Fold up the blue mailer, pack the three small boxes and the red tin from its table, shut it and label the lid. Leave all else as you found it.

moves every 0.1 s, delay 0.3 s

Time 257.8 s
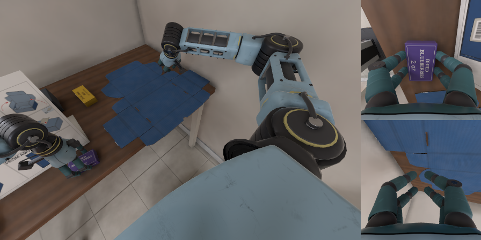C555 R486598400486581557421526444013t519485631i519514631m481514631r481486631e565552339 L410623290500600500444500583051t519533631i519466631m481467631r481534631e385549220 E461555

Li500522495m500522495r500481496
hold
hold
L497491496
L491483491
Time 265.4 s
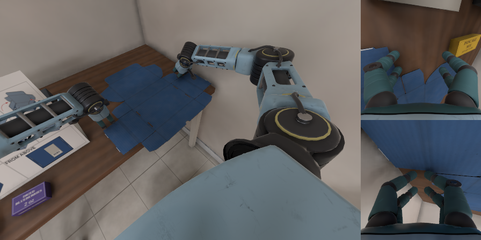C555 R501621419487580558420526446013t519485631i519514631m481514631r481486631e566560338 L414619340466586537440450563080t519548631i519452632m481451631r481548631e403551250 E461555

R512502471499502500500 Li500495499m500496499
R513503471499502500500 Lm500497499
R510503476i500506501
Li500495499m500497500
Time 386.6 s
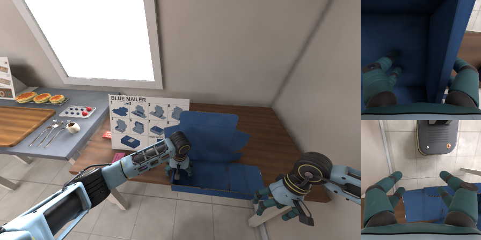C542 R577636287484597483402487514070t519457631i519543631m481543631r481457631e627560236 L498656331498600501401498512083t519550631i519450631m481451631r481550631e434601290 E504542

R503543505521500498500 Li500499501
R502531516516500499500 Lm500497500
R502516529
R498506539
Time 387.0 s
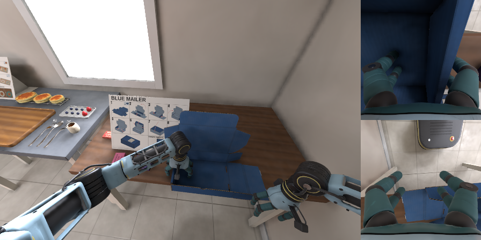C542 R578644288486599495402487512070t519457631i519543631m481543631r481457631e627560234 L498656331498600501401498512083t519550631i519450631m481451631r481550631e434601290 E504542

R494501542
R485499540499500499500e491522535
R478498538498500497500 Li500498500
R471497535496500495500
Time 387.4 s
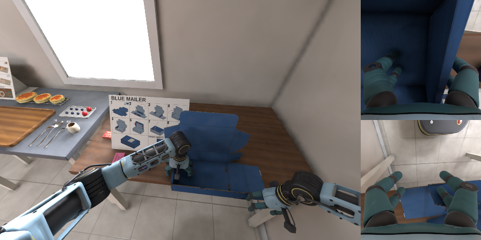C542 R578652296487599508402486510070t519457631i519543631m481543631r481457631e626563237 L498655331498600501401498512083t519550631i519450631m481451631r481550631e434601291 E504542

R467497532495500493500 Lm500496500
R465498529496501494500 Lm500496499
R463499526497501495500
R461501517498501496500
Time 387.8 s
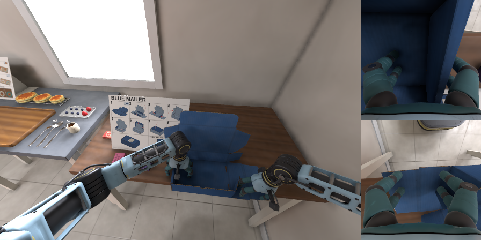C542 R573652308489599505401488510070t519457631i519543631m481543631r481457631e623571249 L498655331498600501401498512083t519550631i519450631m481451631r481550631e434601291 E504542

R460501506499500496500
R464501492
R471501482500500498500
R481501481 Lm500500501
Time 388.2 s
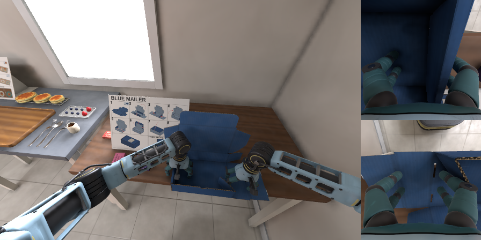C542 R561651317495600501401494512069t519457631i519542631m481543631r481457631e615578262 L498656331498600500401498512083t519550631i519450631m481448631r481550631e434601290 E504542

R490501486 Lm500501501
R497500496
R504500504 Lm500502501
R517499512500499501500i500502500 Li500498501
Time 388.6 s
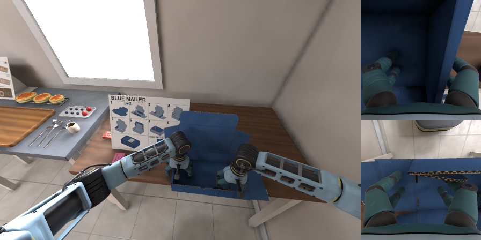C542 R551652313498600501401498512069t519457631i519543631m481543631r481457631e611582266 L498656331498600500401498512084t519550631i519450631m481447631r481550631e434601290 E504542

R531498516501499502500
R542498508501500503500 Lm500503500
R547498496502500504500 Lm500504500
R551499494502500505500 Lm500504500
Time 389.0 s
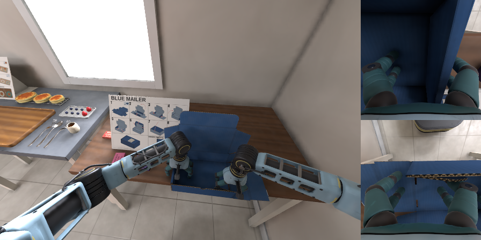C542 R552652313497600500401497512070t519457631i519543631m481543631r481457631e612581266 L498656331498600500401498512083t519550631i519450631m481447631r481550631e434601290 E504542

R553500499502500505500i500499500
R557501515501500505500 Lm500503501
R558501528499500504500
R554501541498500503500
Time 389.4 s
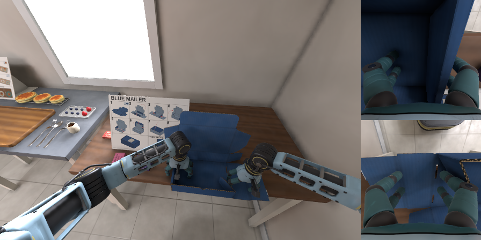C542 R564651315494600502401494511070t519457631i519544631m481543631r481457631e618576257 L498656331498600500401498512083t519550631i519450631m481449631r481550631e434601290 E504542

R547500551498500502500e487505527 Lm500503500
R537500559e479507539 Li500497500
R528499565
R522499569
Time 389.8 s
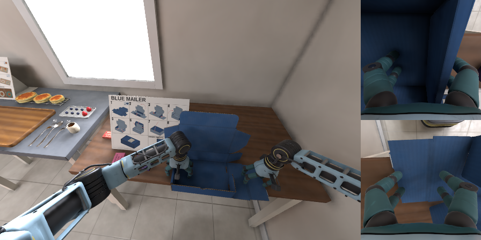C542 R584652322487599501401487511070t519457631i519543631m481543631r481457631e620574254 L498655331498600500401498512083t519550631i519451631m481450631r481550631e434601290 E504542

R515499569
R499499558501500499500 Li500496501
R481499545
R464499528 Lm500502501
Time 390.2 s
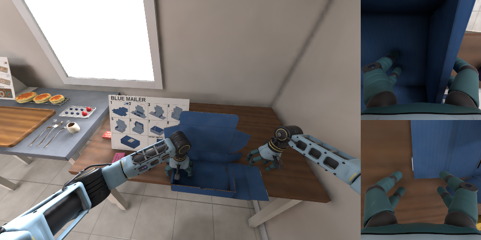C542 R596652342485599500402485511070t519457631i519543631m481543631r481457631e612576269 L498656331498600500401498512083t519550631i519451631m481450631r481550631e434601290 E504542

R456499515
R460500501
R471500490500500499500 Li500497500m500501500
R488500477499500500500
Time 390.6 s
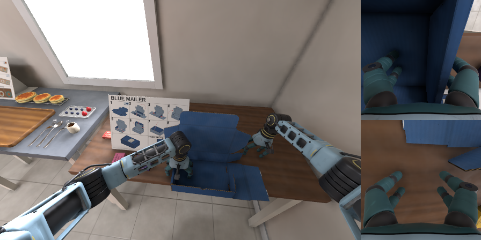C542 R595652357485599500402485511070t519457631i519543631m481543631r481457631e596577284 L498656331498600500401498512083t519550631i519450631m481451631r481550631e434601290 E504542

R500500467498500501500
R504500460496500501500
R501501457494500501500
R492501457496500501500
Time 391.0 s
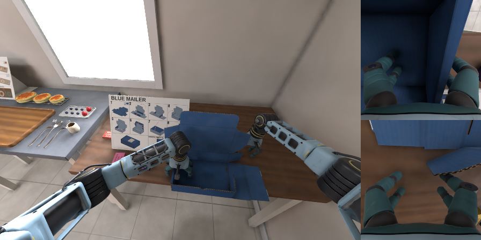C542 R583652356487599500402487511070t519457631i519543631m481543631r481457631e598578282 L498656331498600500401498512084t519550631i519450631m481450631r481550631e434601290 E504542

R483500460500500500500 Lm500500501
R474498465506500498500
R467497469512500495500
R462496474517500493500i500501500
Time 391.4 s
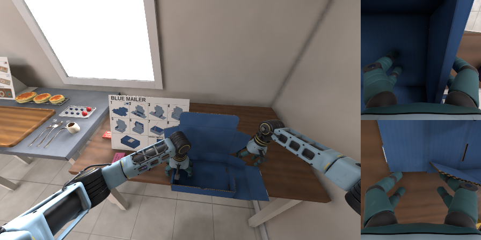C542 R583652343486599496402487512070t519457631i519543631m481543631r481457631e607578273 L498656331498600500401498512083t519550631i519450631m481451631r481550631e434601290 E504542

R458497477518500491500
R456500483516501491500 Li500496500
R455504489511501492500 Lm500499500
R459506501506501493500
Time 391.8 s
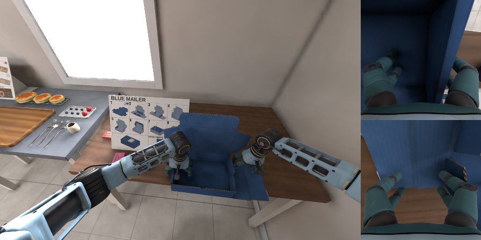C542 R574651333492599507401491511069t519457631i519542631m481543631r481457631e614577265 L498655331498600501401498512083t519550631i519450631m481451631r481550631e434601290 E504542

R466507512502501494500
R476506518
R485503518 Lm500499500
R493501512500500499500
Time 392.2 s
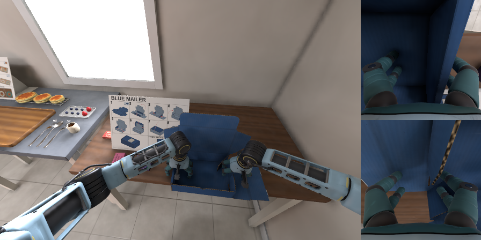C542 R560652330501598522401499511070t519457631i519543631m481542631r481457631e612580266 L498656331498600501401498512084t519550631i519450631m481451631r481550631e434601290 E504542

Rm500502500 Li500497500
hold
hold
hold
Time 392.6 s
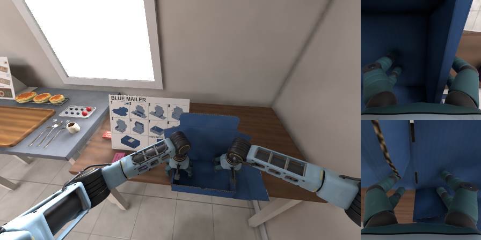C542 R554653335505597522401502512070t519457631i519543631m481542631r481457631e606583272 L498656331498600500401498512084t519550631i519449631m481450631r481550631e434601290 E504542

hold
Li500498500
R501501501
hold
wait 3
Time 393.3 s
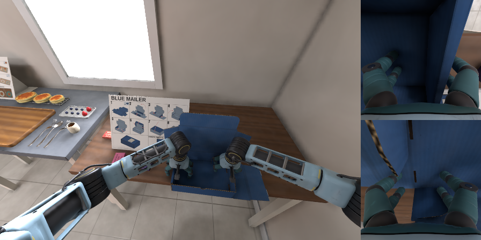C542 R554653335505597522401502512070t519457631i519543631m481543631r481457631e606583272 L498656331498600500401498512084t519550631i519449631m481450631r481550631e434601290 E504542

R501500499
R508498489
R517496479500500502500
R531493480499499505500 Lm500499501
R543492488497499508500
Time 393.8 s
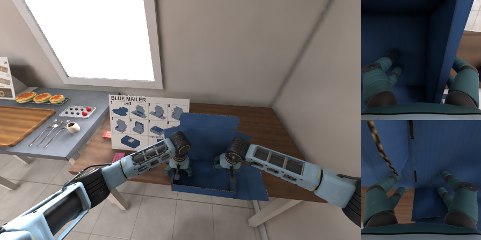C542 R554654335505597522401502512070t519457631i519543631m481544631r481457631e606583272 L498656331498600501401498512084t519550631i519450631m481450631r481550631e434601290 E504542

R551494499492499509500
R555496504489499509500t500494500i500505500m500505500r500494500e516482485 Li500499501
R556496499489501510500t500485500i500515500m500514500r500485500
R555495487491503512500 Li500498500m500498500
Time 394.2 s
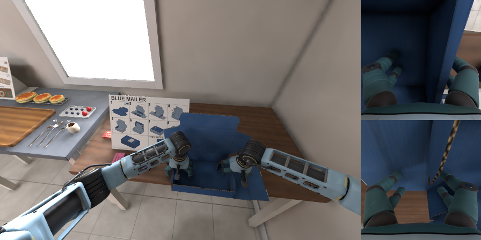C542 R564651330499598521401497511070t519457631i519543631m481544631r481457631e613580265 L498656331498600501401498512084t519550631i519450631m481450631r481550631e434601290 E504542

R552492470495507515500t500491500
R549488456498510518500
R546486447500512519500r500498500
R544486444501513520500
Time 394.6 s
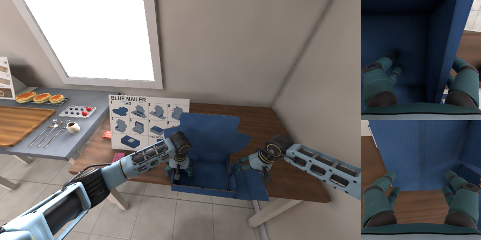C542 R582650328488599509402486513096t519444631i519556631m481555631r481445631e619574258 L498655331498600501401498512084t519550631i519450631m481450631r481550631e434601290 E504542

R542492444502512519500 Lm500497500
R541501448502511517500
R536516455501508512500
R530530464500505508500
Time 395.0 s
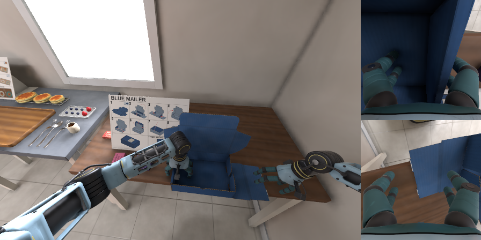C542 R594646314471595512408469524100t519442631i519558631m481558631r481442631e626563240 L498655331498600501401498512083t519550631i519450631m481451631r481550631e434601290 E504542

R524541472
R519543478 Li500499501
R512532485
R506518492
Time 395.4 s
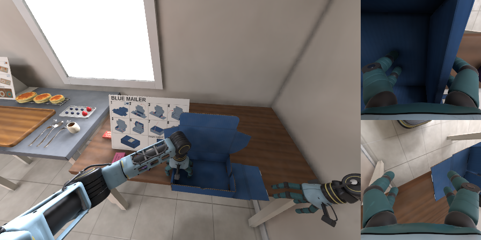C542 R606650299457589517417454532100t519442631i519558631m481558631r481442631e627555229 L498655331498600501401498512084t519550631i519450631m481450631r481550631e434601291 E504542

hold
R500502499
Lm500496500
hold
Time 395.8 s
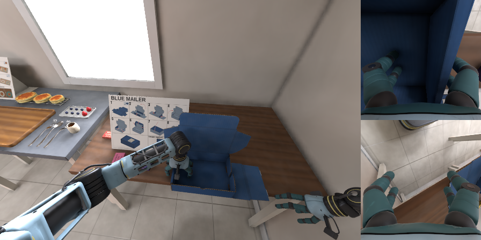C542 R611661293456588517418453532100t519442631i519558631m481558631r481442631e627558231 L498655331498600500401498512083t519550631i519450631m481451631r481550631e434601291 E504542

R496506500
R488517501
R482528502
R478534502 Li500499500
R479529502
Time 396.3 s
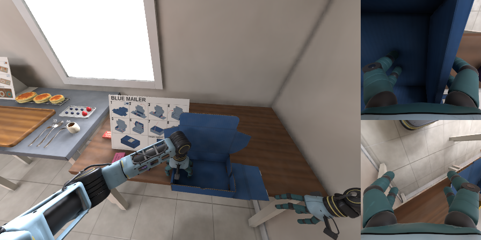C542 R611662293456588517418453532100t519442631i519558631m481558631r481442631e627559231 L498655331498600500401498512084t519550631i519450631m481450631r481550631e434601291 E504542

R482518502 Lm500496500
R487501501
R492485501
R496473502500497500500t500503501i500496501m500496501r500504501
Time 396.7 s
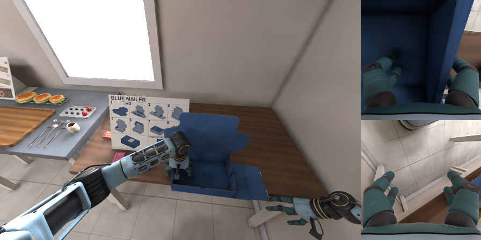C542 R605671294456588517418453532100t519442631i519558631m481558631r481442631e626565235 L498655331498600501401498512084t519550631i519450631m481450631r481550631e434601290 E504542

R496467504500492500500t500508501i500488502m500489502r500512502
R494464507500487500500t500515502i500476502m500478502r500523502 Lm500495500
R490463509500484500500t500525500i500462498m500463498r500538498
R485460514500484500500t500530497i500456491m500457491r500544491
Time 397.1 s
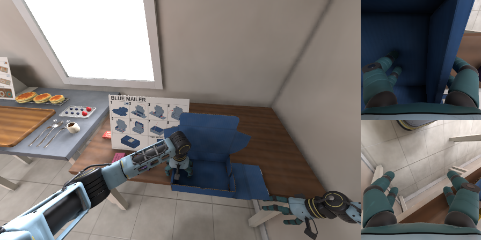C542 R602669294456588517418453532099t519443631i519558631m481556632r481443631e626564234 L498655331498600501401498512084t519550631i519450631m481450631r481550631e434601291 E504542

R482457519500488499500t500492498i500513498m500515497r500487498
R479455525500491498500m500533499
R478454527499494498500m500533501
R474455527499496498500t500505499i500503499m500502499r500497499
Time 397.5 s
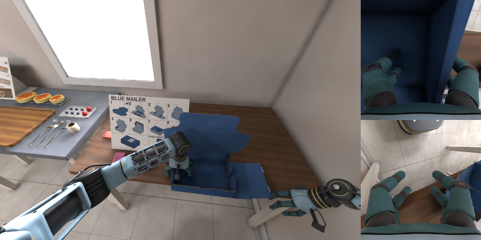C542 R599657297454588510414453519038t519468632i519522631m481521631r481477631e627560233 L498655331498600501401498512084t519550631i519450631m481450631r481550631e434601291 E504542

R469459524499497498500t500501500i500504499m500501499r500496499
R462463522500498498500t500499500
R457466519500499498500m500504500
R453471516
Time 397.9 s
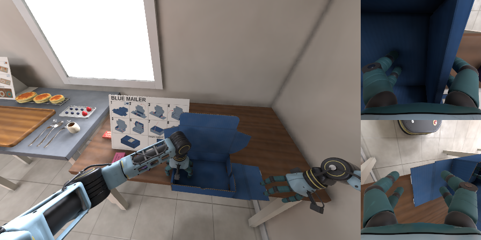C542 R593642305456590506411456512077t519453631i519545632m481548631r481454632e627559234 L498655331498600501401498512084t519550631i519450631m481450631r481550631e434601290 E504542

R448478512e497507521 Lm500495500
R446488509 Li500500501
R447495507
R451505505
